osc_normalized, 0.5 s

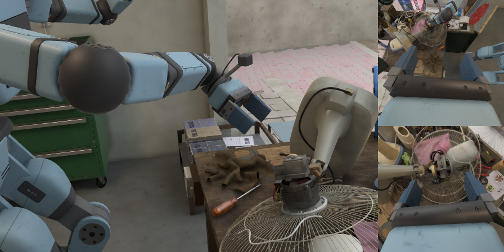R 690 -278 322, 61 -53 -59, -60 -80 11, 94. L 573 218 640, 12 -88 -46, -98 -3 -19, 94. Camera 472 -1092 661, 8 92 -38, 99 -11 -8

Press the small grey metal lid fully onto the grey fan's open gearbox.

done
